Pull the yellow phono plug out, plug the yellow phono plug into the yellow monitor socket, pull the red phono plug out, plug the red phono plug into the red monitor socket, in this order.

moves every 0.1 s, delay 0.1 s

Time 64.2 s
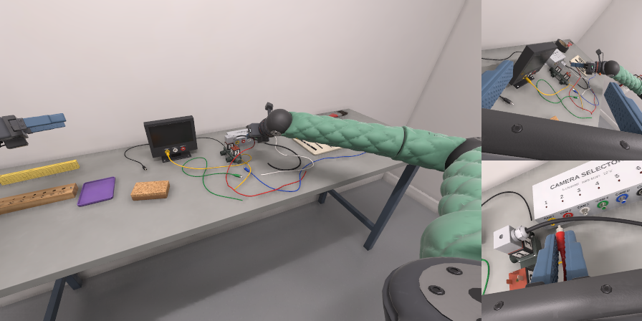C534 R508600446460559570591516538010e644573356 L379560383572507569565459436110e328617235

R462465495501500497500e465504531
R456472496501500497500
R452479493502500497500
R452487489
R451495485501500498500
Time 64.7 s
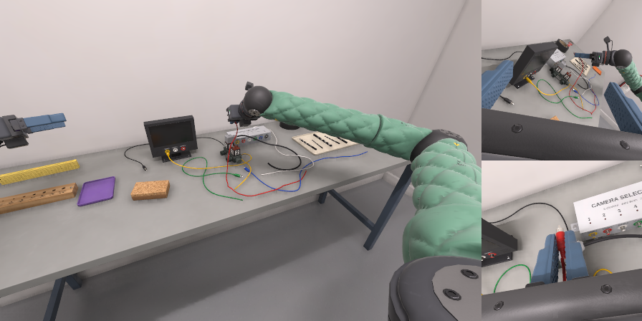C534 R487586443463560571592510539010e624576371 L379560383572507569565459437110e329617235

R452502482501500497500e450511527
R454510480502500497500e453511523
R457517479502500498500e455514519
R462525479501500498500
R465531479501500497500
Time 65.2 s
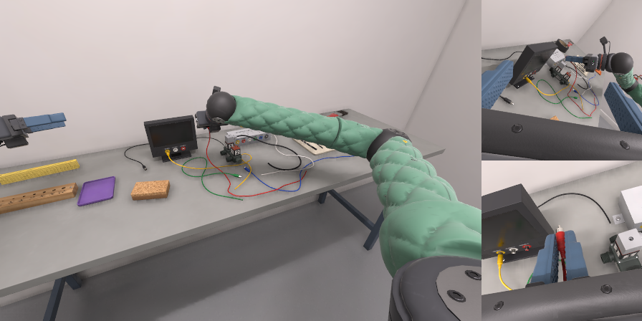C534 R462591434466560572592505539010e603582382 L379560383572507569565459437110e329617235

R469535480501500497500
R471536482501500498500
R476532488501500498500e472518505
R480527494e476514504
R486518503
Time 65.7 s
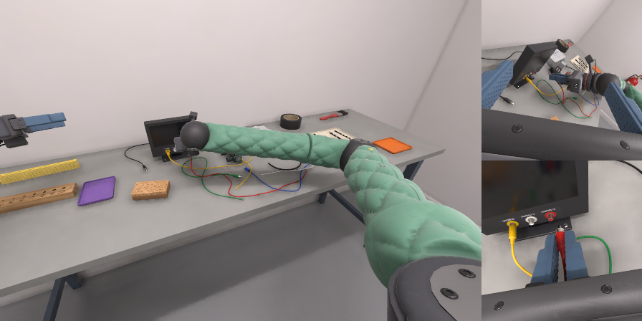C534 R447610426469561573592500538010e588592385 L379560383572507569565459437110e329617235

R492511510
R496504508
hold
hold
hold
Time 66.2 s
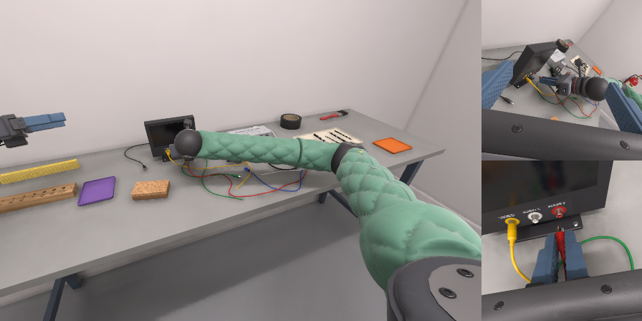C534 R443614428469561573592500539010e586594385 L379560383572507569565459436110e329617235

hold
hold
R502499500
hold
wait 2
R499500503
